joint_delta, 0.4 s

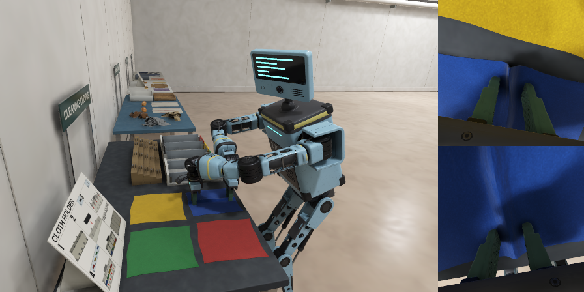R joints 103 8 -104 99 -102 76 -86, 386 31 1, 0 0 -100, 1 -100 0, 30. L joints 99 7 -92 60 80 -80 55, 576 33 1, 0 0 -100, 1 -100 0, 29. Torso joints 445. Base. Camera 772 1221 743, -24 -91 -34, -97 25 4

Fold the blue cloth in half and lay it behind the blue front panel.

R498499498498498498500495 L498499499498498502500495 B500500500
